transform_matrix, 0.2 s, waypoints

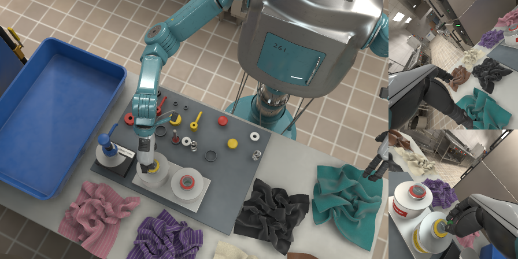R 618 -277 1072, 0 0 -100, 96 30 0, 8, tips 15 35 125, 24 57 126, 6 60 125. L 381 318 1244, 0 0 -100, -100 0 0, 96, tips 15 12 123, 21 -106 124, 4 -106 125. Base. Camera 868 -6 2198, -34 -16 -93, -43 90 0
right matrix: -0.296 0.955 -0.002 0.618 0.955 0.296 -0.003 -0.277 -0.002 -0.003 -1.000 1.072; gripper: 0.008; thumb: 0.015 0.035 0.125; index: 0.024 0.057 0.126; middle: 0.006 0.060 0.125
left matrix: 0.000 -1.000 0.000 0.381 -1.000 0.000 -0.001 0.318 0.001 0.000 -1.000 1.244; gripper: 0.096; thumb: 0.015 0.012 0.123; index: 0.021 -0.106 0.124; middle: 0.004 -0.106 0.125
base: 0.000 0.000 0.000

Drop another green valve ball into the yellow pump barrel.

right matrix: -0.296 0.955 -0.002 0.616 0.955 0.296 -0.003 -0.276 -0.002 -0.002 -1.000 1.066; gripper: 0.000; thumb: 0.016 0.045 0.122; index: 0.023 0.052 0.124; middle: 0.006 0.056 0.123
left matrix: 0.001 -1.000 0.000 0.381 -1.000 -0.001 0.000 0.318 0.000 0.000 -1.000 1.244
